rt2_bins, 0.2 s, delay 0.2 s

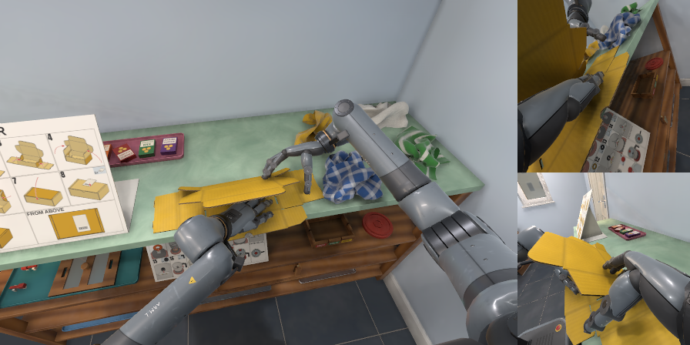R 542 -170 888, -57 43 -70, 58 82 3, 96, tips 17 -13 122, 29 107 123, 6 109 124, -18 109 121. L 472 -50 790, 15 -14 -98, -71 67 -21, 28, tips 57 -103 74, 33 -143 96, 6 -153 101, -22 -144 97. Base. Camera 126 -15 1395, 67 -13 -73, -19 -98 0

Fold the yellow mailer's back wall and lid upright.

0 128 128 128 128 128 128 0 128 128 128 128 128 128 128 127 128 128 128 128 128 128 128 128 128 128 219 128 128 128 128 128 128 128 128 128 128 128 128 128 128 128
